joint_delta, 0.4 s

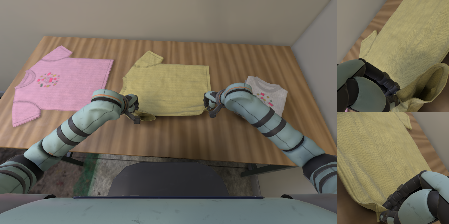R joints 20 39 -33 115 52 -86 53, 421 -172 40, -8 -3 -100, 93 35 -8, 0, tips 13 33 104, 17 46 105, 4 46 105. L joints 20 35 -37 128 51 -108 78, 378 134 82, -7 2 -100, -98 20 7, 0, tips 10 -42 101, 19 -44 105, 4 -45 105. Torso joints 299. Base. Head 0 58. Camera 96 0 609, 47 0 -88, 0 -100 0

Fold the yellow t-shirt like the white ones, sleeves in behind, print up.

R525475509484514422580499t504525488i499483491m500492496 L569480524447581438531501t506483491i498515492m500507496
